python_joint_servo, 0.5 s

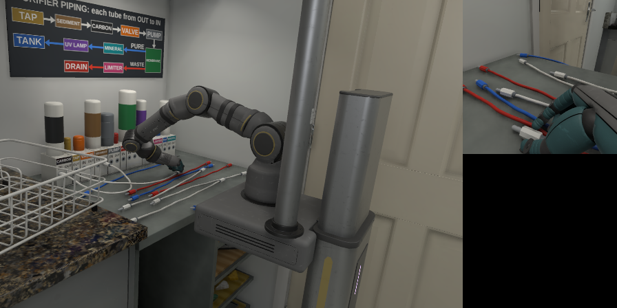R joints 6 67 12 63 127 -94 22, 508 -149 19, 18 -68 -71, -97 -25 0, 8, tips 13 25 105, 13 54 105, 5 37 63. Torso joints 580. Base. Camera -323 880 447, 49 -84 -26, -85 -52 9
arm.servo_j([0.097, 1.174, 0.217, 1.095, 2.212, -1.639, 0.389])
arm.gripper.move(0.008)
arm.move_thumb(0.013, 0.025, 0.105)
arm.move_index(0.013, 0.054, 0.105)
arm.move_middle(0.005, 0.037, 0.063)
torso.move(0.580)
base.move(0.000, 0.000, 0.000)

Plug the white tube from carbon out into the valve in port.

arm.servo_j([0.082, 1.228, 0.216, 0.996, 2.208, -1.667, 0.357])
arm.move_thumb(0.012, 0.024, 0.105)
